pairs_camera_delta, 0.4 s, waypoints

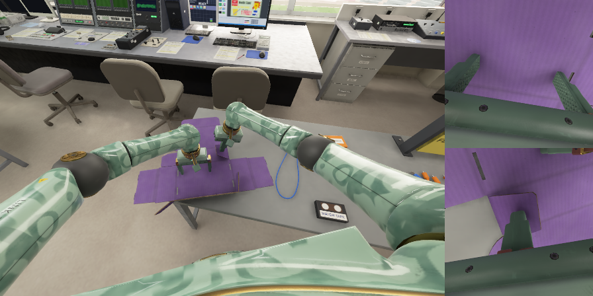R -1 3 727, -26 62 73, -95 -5 -30, 0. L -116 97 694, 1 66 75, -99 9 -7, 109. Base. Head -11 53. Camera 626, 0 -61 -79

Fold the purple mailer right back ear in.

R: position x=-9 y=+14 z=+18 rotation rx=-0.7 ry=-3.3 rz=+2.5 | L: position x=-1 y=+10 z=+7 rotation rx=-0.8 ry=-0.2 rz=+0.6 grip=+1 | base forward=+0 left=+0 turn_left=+0.0
